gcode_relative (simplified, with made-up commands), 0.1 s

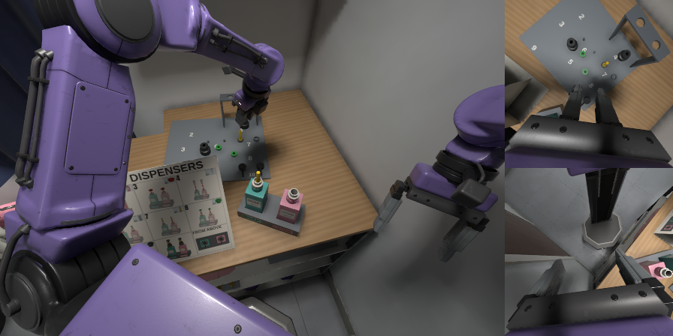R 361 -146 312, -48 0 -88, 0 100 0, 94. L 578 305 226, 9 32 -94, 95 -30 -1, 28. Base. Head 28 54. Camera 114 34 700, 52 27 -81, 46 -89 0

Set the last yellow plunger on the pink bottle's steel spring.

T2 G91 G1 X15.5 Y12.3 Z-18.8 A0.2 B-0.3 C-4.6 S27.5
